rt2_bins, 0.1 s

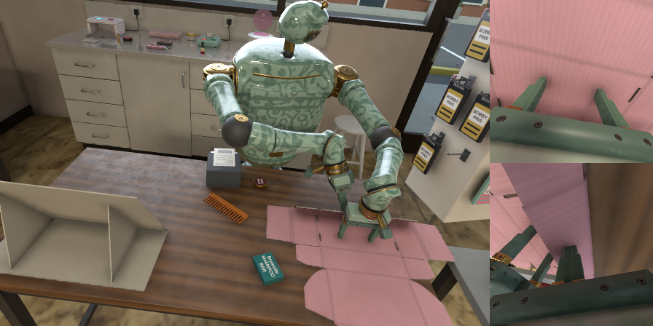R 521 116 49, 42 26 -87, -90 26 -35, 0. L 612 118 16, -12 3 -99, -28 -96 0, 80. Base. Camera 1140 -382 686, -79 20 -57, 19 98 8

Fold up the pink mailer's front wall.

0 128 128 128 128 128 128 255 128 128 128 128 128 128 69 128 128 128
